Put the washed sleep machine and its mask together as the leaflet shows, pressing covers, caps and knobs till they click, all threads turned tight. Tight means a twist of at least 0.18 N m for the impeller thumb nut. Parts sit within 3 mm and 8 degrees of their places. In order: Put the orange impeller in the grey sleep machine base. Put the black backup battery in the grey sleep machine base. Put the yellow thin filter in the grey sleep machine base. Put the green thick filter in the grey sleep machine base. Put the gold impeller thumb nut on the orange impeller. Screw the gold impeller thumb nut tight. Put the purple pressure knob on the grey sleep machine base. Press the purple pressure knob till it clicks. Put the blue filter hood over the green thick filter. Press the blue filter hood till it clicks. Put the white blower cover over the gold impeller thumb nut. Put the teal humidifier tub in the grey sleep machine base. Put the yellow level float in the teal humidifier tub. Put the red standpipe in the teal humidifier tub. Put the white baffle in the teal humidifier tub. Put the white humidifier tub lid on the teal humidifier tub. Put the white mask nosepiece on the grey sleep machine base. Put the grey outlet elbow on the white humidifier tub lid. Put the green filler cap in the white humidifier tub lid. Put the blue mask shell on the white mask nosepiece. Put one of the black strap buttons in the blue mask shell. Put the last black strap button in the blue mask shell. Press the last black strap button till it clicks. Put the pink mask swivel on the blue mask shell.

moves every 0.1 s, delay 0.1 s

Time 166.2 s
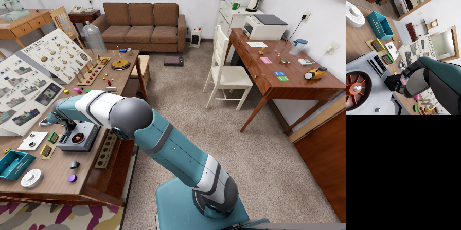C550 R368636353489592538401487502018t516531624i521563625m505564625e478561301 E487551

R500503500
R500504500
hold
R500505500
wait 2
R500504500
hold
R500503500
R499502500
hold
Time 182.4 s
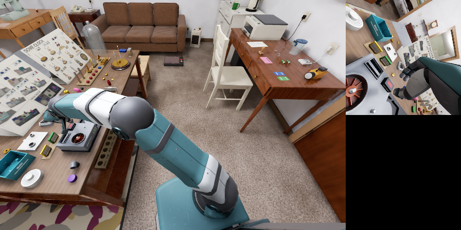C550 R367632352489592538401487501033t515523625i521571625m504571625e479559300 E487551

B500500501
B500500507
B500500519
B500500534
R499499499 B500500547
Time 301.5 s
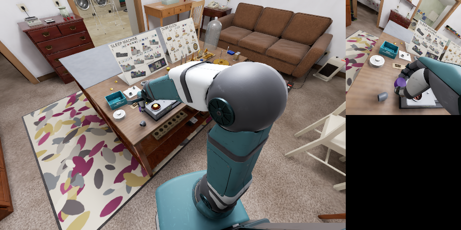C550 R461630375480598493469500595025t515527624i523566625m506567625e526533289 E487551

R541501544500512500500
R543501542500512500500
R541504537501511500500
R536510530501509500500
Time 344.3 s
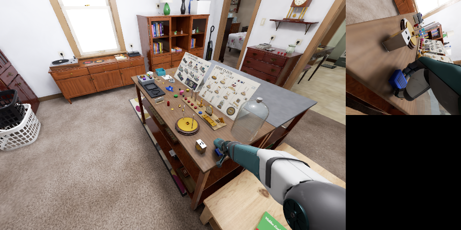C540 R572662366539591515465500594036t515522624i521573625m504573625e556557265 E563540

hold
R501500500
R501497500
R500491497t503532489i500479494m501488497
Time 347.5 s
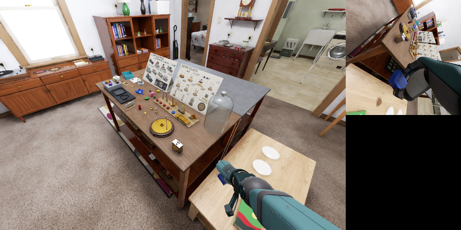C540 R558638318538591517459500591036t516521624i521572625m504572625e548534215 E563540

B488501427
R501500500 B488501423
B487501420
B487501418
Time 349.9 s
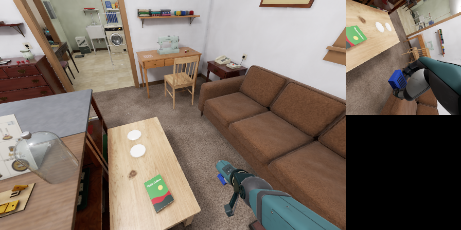C540 R558638318538591517459500591036t516521624i521572625m504572625e548534215 E563540

B497500499
B493500500
B488500501
B483500502
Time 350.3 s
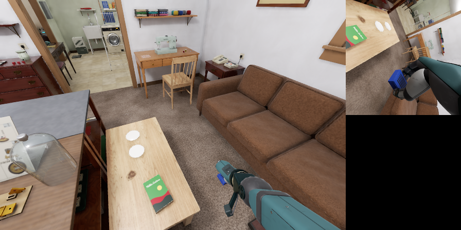C540 R558638318538591517459500591036t516521624i521572625m504572625e548534215 E563540

B478500502
B473500502
B468500503
B463500503
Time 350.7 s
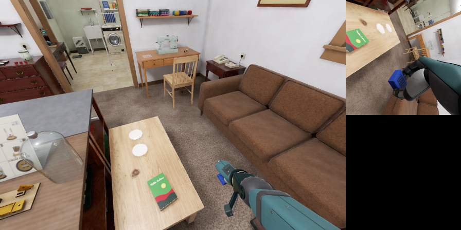C540 R558638318538591517459500591036t516521624i521572625m504572625e548534215 E563540

B459500503
B455500502
B451500502
B447500502
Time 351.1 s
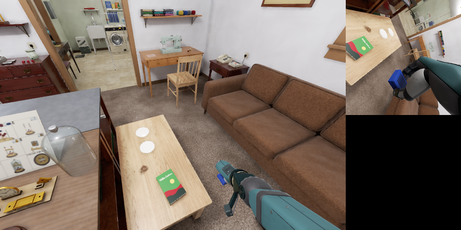C540 R558638318538591517459500591036t516521624i521572625m504572625e548534215 E563540

B443500502
B440500501
B437500501
B435500502
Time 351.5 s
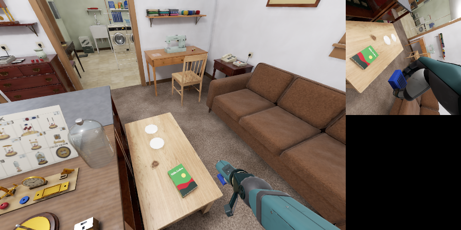C540 R558638318538591517459500591036t516521624i521572625m504572625e548534215 E563540

B432500502
B430500501
B428500501
B427500501
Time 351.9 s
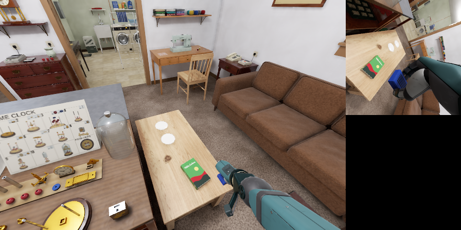C540 R558638318538591517459500591036t516521624i521572625m504572625e548534215 E563540

B426499502
B425499502
B424500500
B424500498
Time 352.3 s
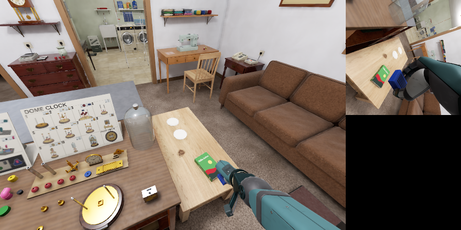C540 R558638318538591517459500591036t516521624i521572625m504572625e548534215 E563540

B425500500
B426500501
B427500501
B428500501
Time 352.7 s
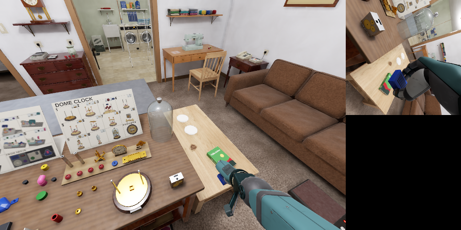C540 R558638318538591517459500591036t516521624i521572625m504572625e548534215 E563540

B430500500
B432500500
B434500500
B437500501
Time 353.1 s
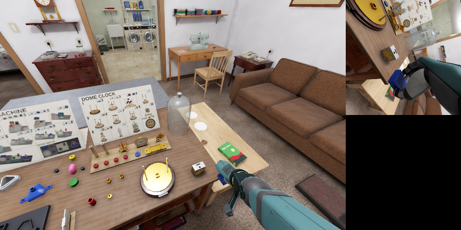C540 R558638318538591517459500591036t516521624i521572625m504572625e548534215 E563540

B440500501
B443500501
B447500500
B450500500
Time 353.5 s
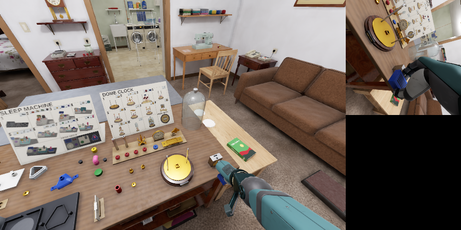C540 R558638318538591517459500591036t516521624i521572625m504572625e548534215 E563540

B454500500
B459500500
B463500500
B468500500
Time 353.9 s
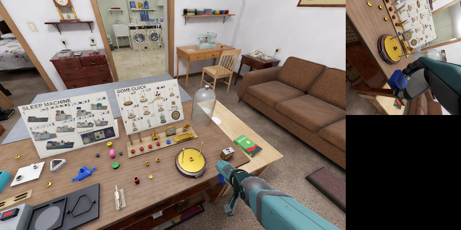C540 R558638318538591517459500591036t516521624i521572625m504572625e548534216 E563540

B472500501
B477500501
B482500500
B487500499
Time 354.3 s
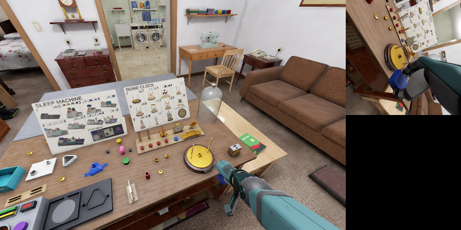C540 R558638318538591517459500591036t516521624i521572625m504572625e548534215 E563540

B492500499
hold
B497500499
B493500499
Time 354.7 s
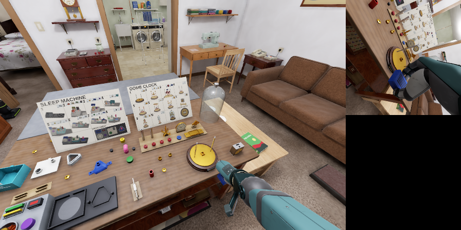C540 R558638318538591517459500591036t516521624i521572625m504572625e548534215 E563540

B487500500
B482500500
B478500500
B473500501
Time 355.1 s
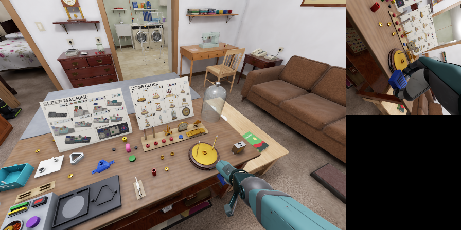C540 R558638318538591517459500591036t516521624i521572625m504572625e548534215 E563540

B468500501
B463500501
B458500501
B454500501
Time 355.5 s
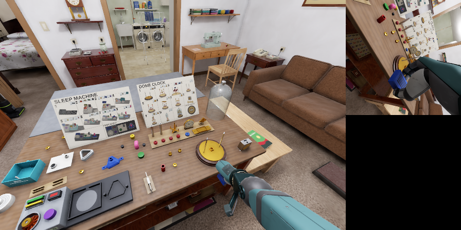C540 R558638318538591517459500591036t516521624i521572625m504572625e548534215 E563540

B451500501
B447500501
B443500500
B440500500
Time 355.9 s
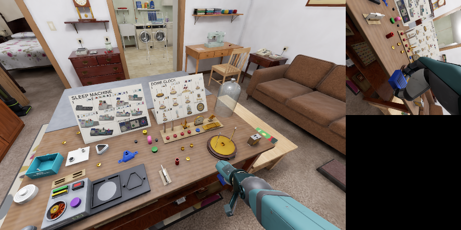C540 R558638318538591517459500591036t516521624i521572625m504572625e548534215 E563540

B437500501
B434500501
B432500500
B430500500
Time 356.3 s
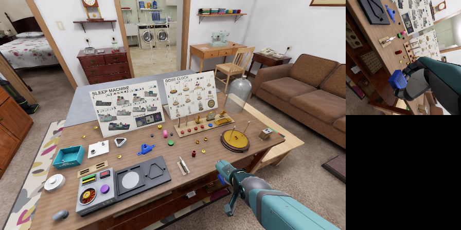C540 R558638318538591517459500591036t516521624i521572625m504572625e548534215 E563540

B428500501
B427499501
B426499501
B425500499
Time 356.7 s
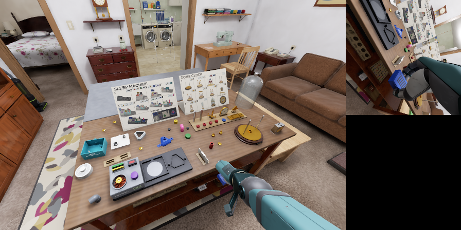C540 R558638318538591517459500591036t516521624i521572625m504572625e548534215 E563540

B425500498
B425500500
B425500501
B426500500
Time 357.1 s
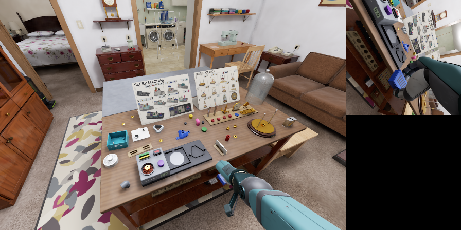C540 R558638318538591517459500591036t516521624i521572625m504572625e548534215 E563540

B427500500
B428500500
B430500501
B432500501
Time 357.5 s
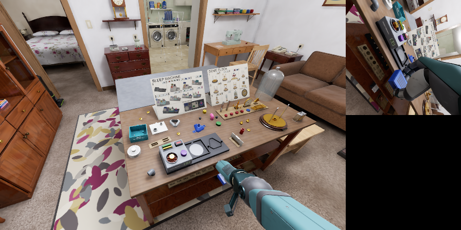C540 R558638318538591517459500591036t516521624i521572625m504572625e548534215 E563540

B434500501
B437500500
B440500500
B443500500
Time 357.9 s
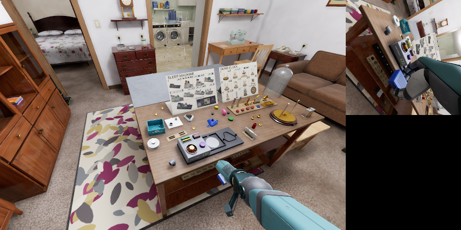C540 R558638318538591517459500591036t516521624i521572625m504572625e548534216 E563540

B447500501
B451500501
B455500500
B458500500
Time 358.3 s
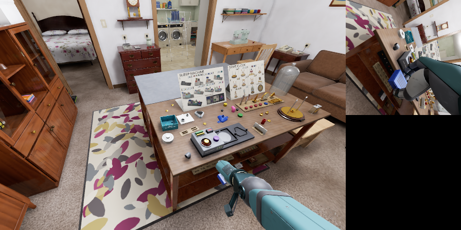C540 R558638318538591517459500591036t516521624i521572625m504572625e548534215 E563540

B463500500
B468500500
B473500500
B477500501
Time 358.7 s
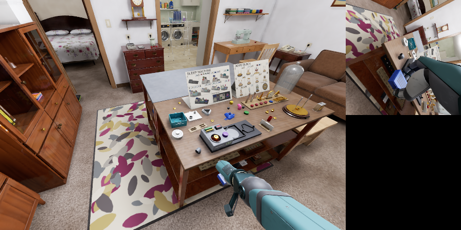C540 R558638318538591517459500591036t516521624i521572625m504572625e548534215 E563540

B482500501
B487500500
B492500500
hold
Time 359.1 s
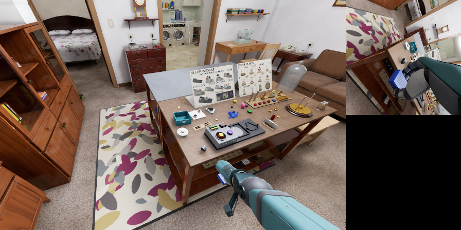C540 R558638318538591517459500591036t516521624i521572625m504572625e548534215 E563540

hold
hold
hold
R500500501
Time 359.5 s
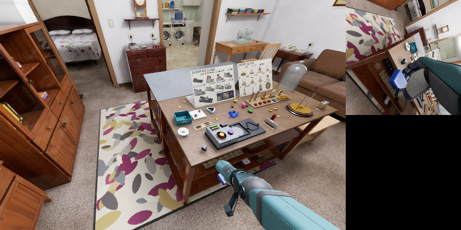C540 R558638318538591517459500591036t516521624i521572625m504572625e548534215 E563540

R501499507
R501499515
R502498527
R504498537500501501500i499484496m501490497
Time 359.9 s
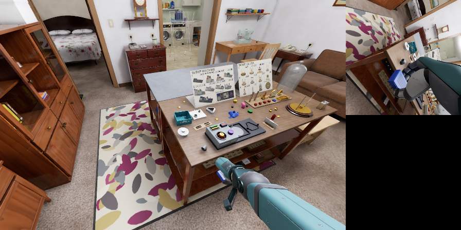C540 R558638323538591517459500591036t516521624i521572625m504572625e548535218 E563540

R505497546
R505496553t502527492i499483495m501489496
R505496555501501501500t502531491i499480495m500488496
R505497555t503534489i499478494m500487496
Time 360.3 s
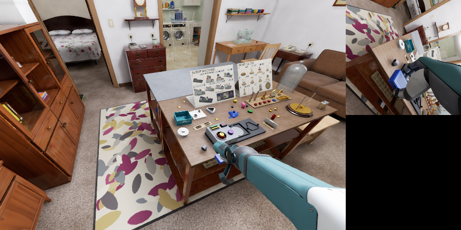C540 R560637344537592516460500592036t516521624i521572625m505572625e550538234 E563540

R505496555t503535487i499477493m500487495
R506496555501501500500i500477493
R506496555501501501500
R506496555
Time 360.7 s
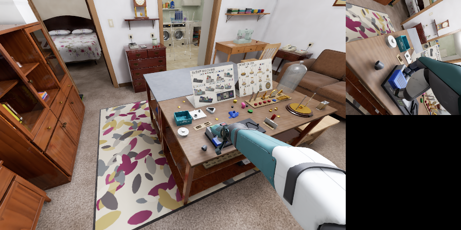C540 R563635367536592515462500592036t516521624i520572625m505572625e551547252 E563540

R505497555
R505498552501501500500
R505502544
R504506534
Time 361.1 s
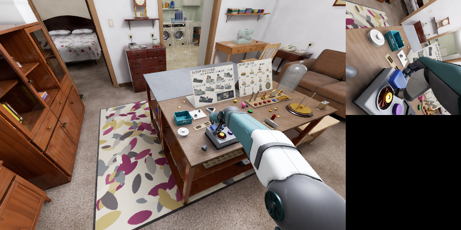C540 R565635390536592514463500593036t516521624i521572625m505572625e553561270 E563540

R502507522502501500500
R501507511
R501504504501500500500t502532490i499479494m500488496
Rt501525493i499484496m500490497
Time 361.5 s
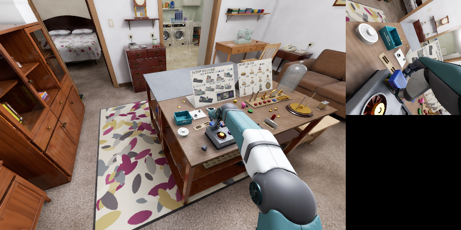C540 R566638398535592515463499593036t516521624i521572625m505572625e554571278 E563540

hold
Ri500484496
hold
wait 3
R500500500
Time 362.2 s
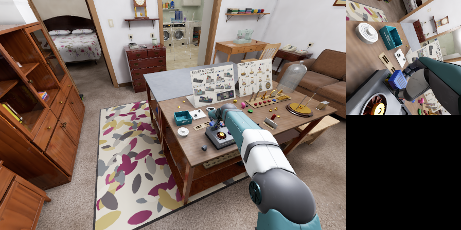C540 R566638399535592515463499593036t515521624i520572625m505572625e554572278 E563540

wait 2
R500502500
R500504501500499499500
R500507502
R500509502500499499500
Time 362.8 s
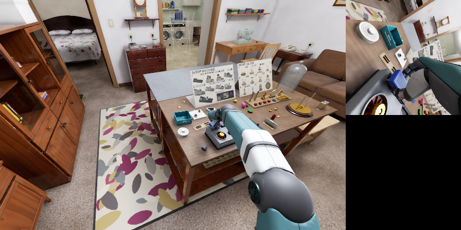C540 R566639399536592516462499593036t515521624i520572625m505572625e554572279 E563540

R500509501
R500507501
R500505500
R500503500
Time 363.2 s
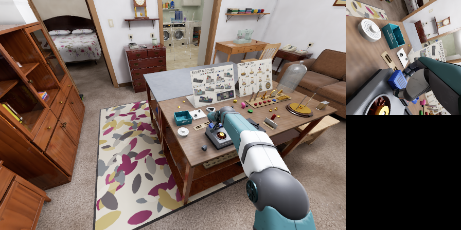C540 R566643400536592516462499592036t515521624i520572625m505572625e554574280 E563540

hold
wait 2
R500501500
R500503500
R500505500
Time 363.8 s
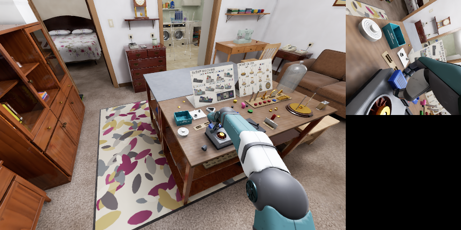C540 R566644400536592516462499592036t515521624i520572625m505572625e554574280 E563540

R500506499
R500507499
R500508500
R500510500t503529492i500482495m500489497
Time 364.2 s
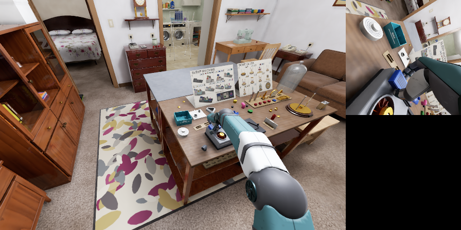C540 R566645400537592516462499592036t515521624i520572625m505572625e554575280 E563540

R500512500t504532490i500480494m500488496
R500513500t504536488i500478493m500487496
R500514500
Rm500488497
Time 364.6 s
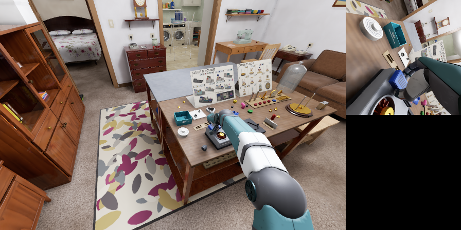C539 R566646400537591517462498592036t514521624i520571625m504572624e554575281 E563540

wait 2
R500512500
R500511500
R500508499
R500505499
R500502499
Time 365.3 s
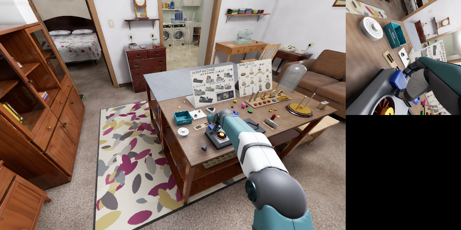C539 R566646400537592517462498592036t513521624i520572625m504572625e554575281 E563540

R500499499
R500498498
R500497499
Rt503532489i500479494m500488496
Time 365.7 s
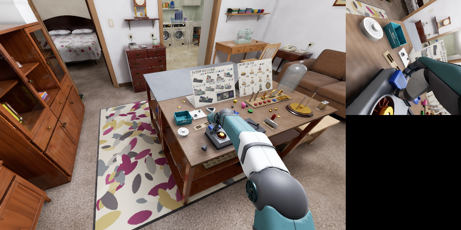C540 R566645399536592516462499592036t514521624i520572625m504572625e554574280 E563540

Rt504535488i500477493m500487496
Rt503529491i500481495m500489497
Rt502525493i500484496m501491497
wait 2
R500499498
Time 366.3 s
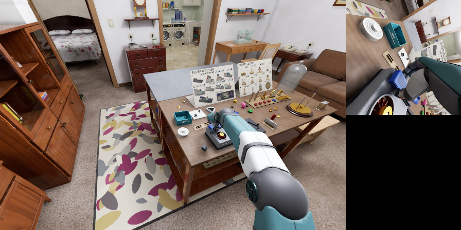C540 R566645399536592516462499592036t515521624i520572625m504573625e554574280 E563540

hold
Rt502526492i500482495m500489497
Rt502530491i500479495m500488497
Rt503533489i500477493m500487496
Rt503534488i500476493m500486496
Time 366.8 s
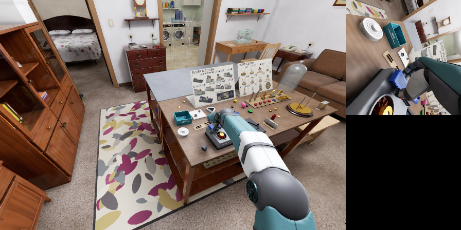C540 R566645399536592516462499592036t515522624i520573625m504573625e554574280 E563540

R499500499
hold
R500502500
R500503501
R500503501t503531490i500478494m501487496
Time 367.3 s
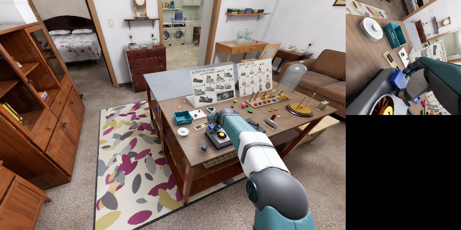C540 R566645399536592516462499592036t514522624i520573625m504573625e554574280 E563540

R501502501t503533489i500478493
Rt502530490i500480494m501488496
R500503500t503533489i499478493m500487496
Rt503535488i499477493
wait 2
Rt501519495i500488497m500493498
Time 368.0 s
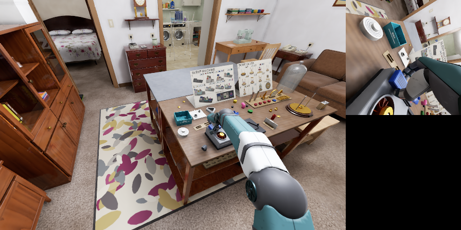C540 R566645400537592516462499592036t514521624i521572625m504572625e554575280 E563540

Rt501500500i500499500m500499500
Rt500498500i500502500m500502500
Rt500496500i500504500m500504500
Rt500492500i500508500m500508500
Rt501493500i500508500m500508500
Ri500504500m500503500
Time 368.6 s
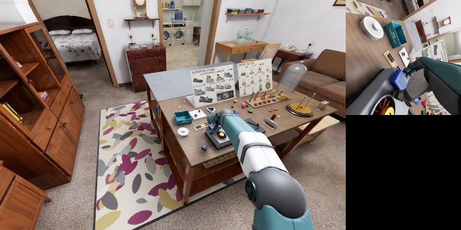C540 R566646400536592516462499592045t514517624i521577625m504577625e554575280 E563540

Ri501500500
R501499499t502495500
R501497499t502494500i500499500
R500493499
R500488499
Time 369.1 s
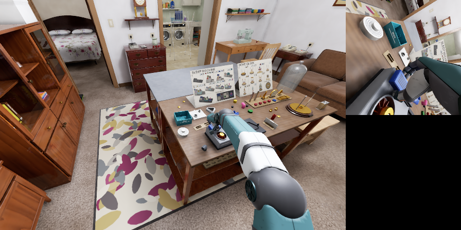C540 R566646400537592516462499592049t516516624i521580625m504580625e554575280 E563540

R500486500t500496500
R501486500t499500500
R500490500t499502500
Rt499503500
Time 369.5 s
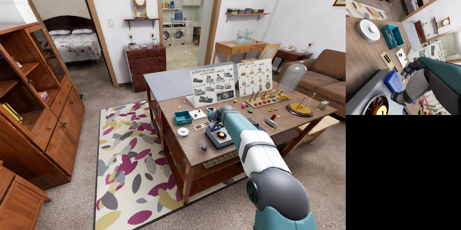C540 R566640400537592516462499592054t516511624i521580625m504580625e554574279 E563540

R500499500
hold
hold
Rt500512500i500488500m500488500
hold
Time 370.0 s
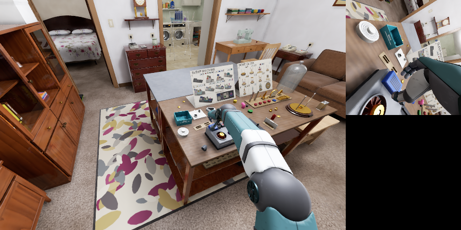C540 R566639400536592516462499592052t515513624i521580625m504580625e554573279 E563540

Rt500511500i500488500m500488500
Rt500509500i500488500m500488500
Rt500509500i500490500m500490500
Rt500509500i500494500m500495500
